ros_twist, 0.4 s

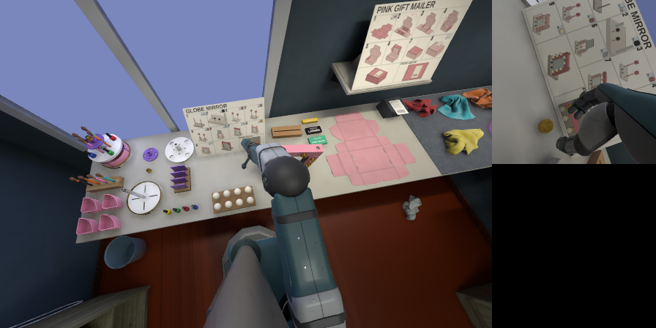R 50 660 79, 28 11 -95, -39 92 -1, 45, tips 15 17 125, 24 77 126, 6 77 125. Base. Head 80 67. Camera -50 231 913, 7 38 -92, 99 -17 0

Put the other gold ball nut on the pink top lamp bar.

twist: {linear: {x: -0.001, y: 0.001, z: -0.046}, angular: {x: 0.01, y: 0.00, z: 0.02}}
gripper: {position: 0.044}
thumb: {thumb_x: 0.000, thumb_y: 0.000, thumb_z: 0.000}
index: {index_x: 0.000, index_y: 0.000, index_z: 0.000}
middle: {middle_x: 0.000, middle_y: 0.000, middle_z: 0.000}
cmd_vel: {linear: {x: 0.000, y: 0.000}, angular: {z: 0.000}}
head: {pan: 0.00, tilt: 0.00}
